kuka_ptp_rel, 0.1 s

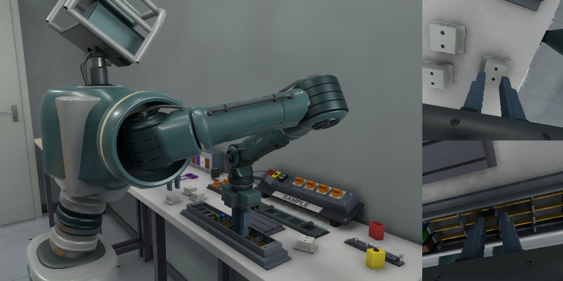R joints 108 36 -127 127 -94 60 87, 335 -143 885, 0 0 -100, 0 -100 0, 22. L joints 101 61 -115 132 -97 75 -16, 331 226 911, 1 0 -100, -100 -6 -1, 22. Torso joints 401. Base. Camera -203 -780 1288, 56 81 -18, 82 -57 -1

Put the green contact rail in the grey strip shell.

R: PTP_REL {A1 0.11, A2 0.08, A3 0.03, A4 0.10, A5 0.08, A6 0.06, A7 -0.02}
L: GRIP(46.8)
